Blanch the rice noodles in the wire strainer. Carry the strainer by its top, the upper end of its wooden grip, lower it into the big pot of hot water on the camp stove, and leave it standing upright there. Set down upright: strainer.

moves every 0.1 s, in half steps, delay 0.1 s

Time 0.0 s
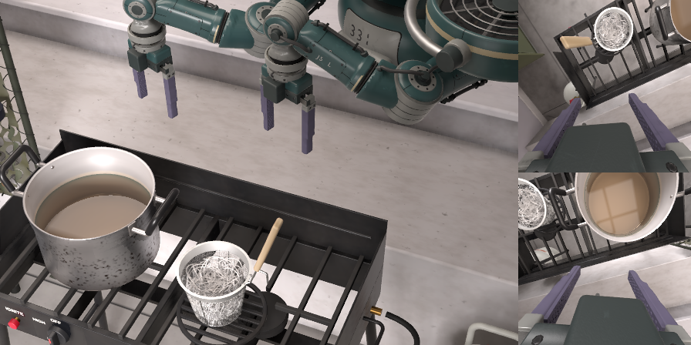C543 R436765580500600500429500571080e489720576 L498748533500600500430500571080e546710516

hold
R501500487 L506500494
R502498466 L513502487e515492483
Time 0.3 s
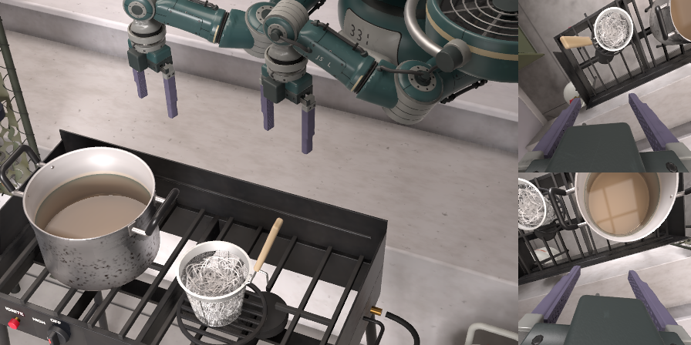C543 R436765580500600500430500571080e489720576 L498748533500600500430500571080e546710516

R508494442 L524506477e527490472
R516492422 L532506468e538488465
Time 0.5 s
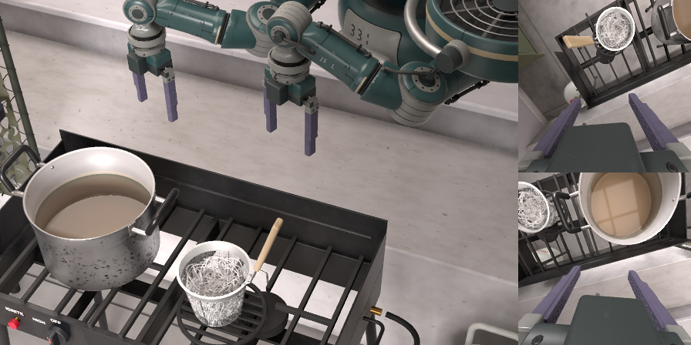C543 R436765576500600500429500571080e490719575 L500748531500600500430500571080e547710514

R527490408 L540508459e542496463
R536488402 L546508453e551498461
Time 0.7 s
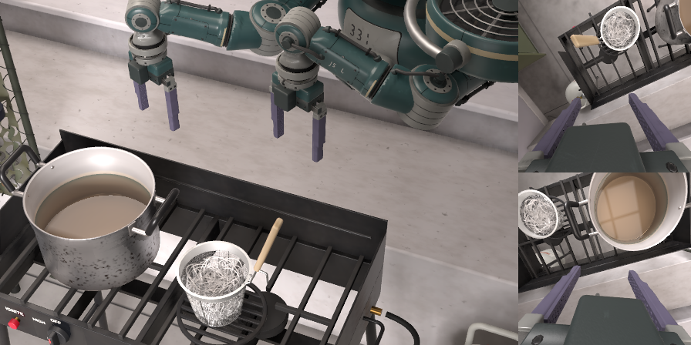C543 R438764567500600500429500571080e491718574 L503749527500600500430500571080e551709511

R543486402e514498492 L550510451e555504461
R548486405e508508498 L554512449
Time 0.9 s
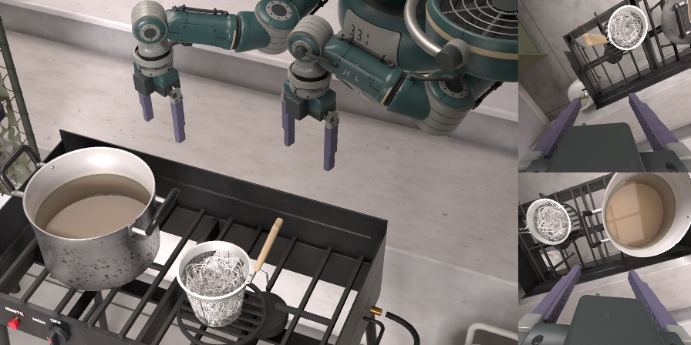C543 R442763557500600500430500571080e493716573 L508750522500600500430500571080e556709507

R547486414498498503500e507516500 L549510453
R544488426495492508500e511526497 L543508458e547500478
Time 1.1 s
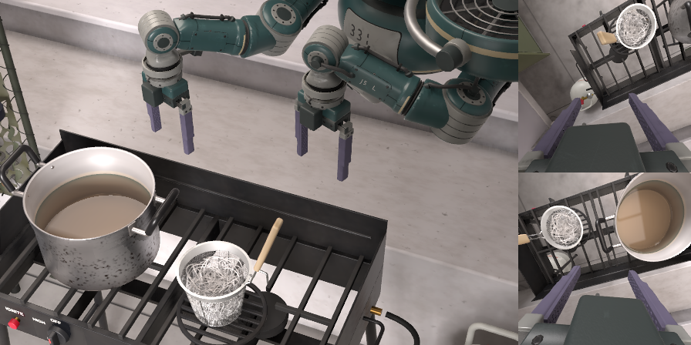C543 R447761547499600501429499571080e494717573 L514751517500600500430500571080e562710503

R540490436493488512500e511532497 L537508464
R545488429490484515500e515530498 L540508459
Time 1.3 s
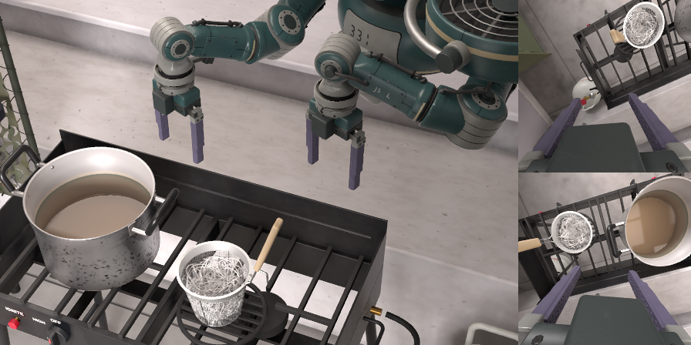C543 R451760540495600499427497569080e495719572 L518752513500600500430500571080e567710500

R553486420490482520500e519524496 L546510453
R562484416489480521500e520518494 L551510449
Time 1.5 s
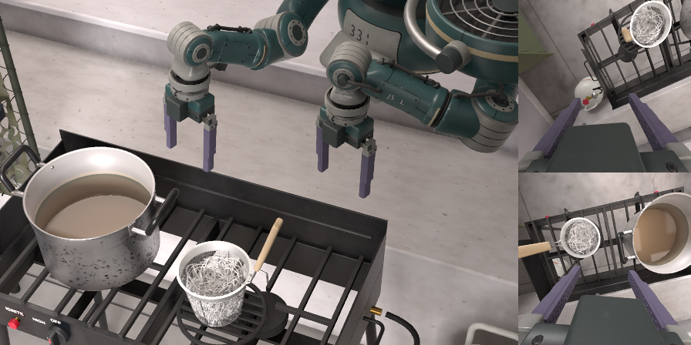C543 R456759533490599496424495565080e496722572 L522753509500600500430500571080e572710498

R568484415489478521500e519508493 L552510448
R570486419489478521500e516502493 L551510449
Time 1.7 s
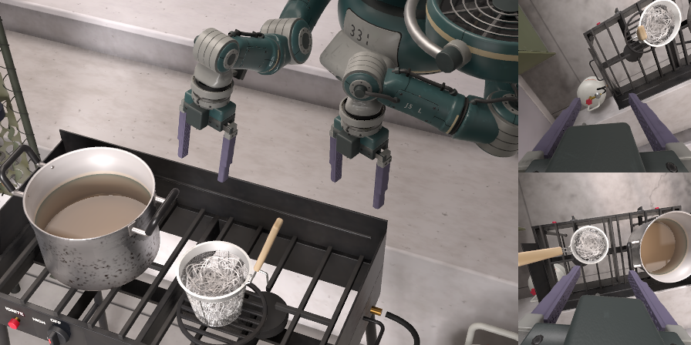C543 R462757524482598492420490560080e498723571 L527754503500600500430500571080e578711497

R572488420489478521500e511492493 L551510449
R577490423489480521500e510482492 L551510449
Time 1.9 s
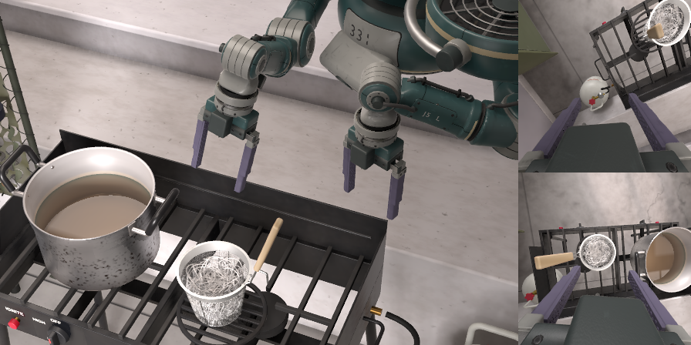C543 R469755516475596487417485554080e500723571 L532755498500600500430500571080e584712496

R575492429490480520500e513472491 L547510452e549494500
R571496440491482518500e511470493 L541508457e542490498
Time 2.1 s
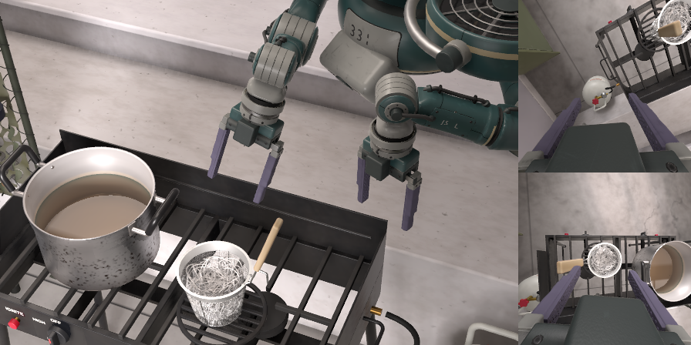C543 R477754509468593483415480550080e502721570 L537756493500600500430500571080e589713495

R564502455493484515500e510474495 L535506467e532494499
R556506467493486512500e505478496 L527506477
